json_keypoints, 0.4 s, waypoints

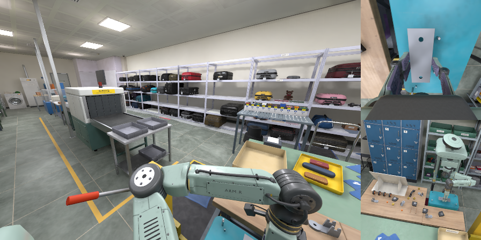R 565 -14 53, 0 0 -100, -100 2 0, 51. Base. Head 37 17. Camera 230 57 534, 76 58 -29, 61 -80 0
{"arm": {"points": [565.4, -14.9, 172.8, 600.8, -15.1, 52.8, 529.7, -13.6, 52.9]}, "base": [0.0, 0.0, 0.000], "head": [0.650, 0.293]}

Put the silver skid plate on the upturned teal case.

{"arm": {"points": [533.4, -13.8, 170.0, 562.1, -13.9, 50.0, 504.3, -12.7, 50.1]}, "base": [-0.1, 0.1, 0.000]}
